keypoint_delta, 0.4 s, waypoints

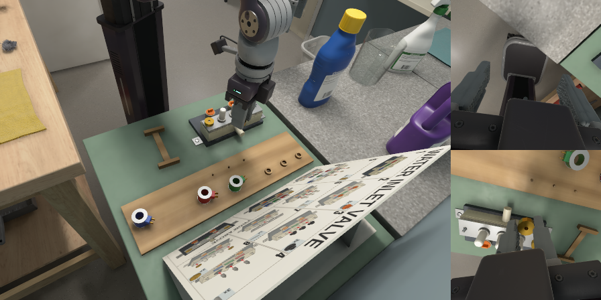R 83 417 410, 0 100 0, -55 0 -84, 22. L 227 350 748, 0 100 0, -49 0 -87, 94. Base. Camera 536, 9 79 60, 99 -11 0

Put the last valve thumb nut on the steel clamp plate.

R513499527473500484525500516 L500500500500500500500500500 B500500500
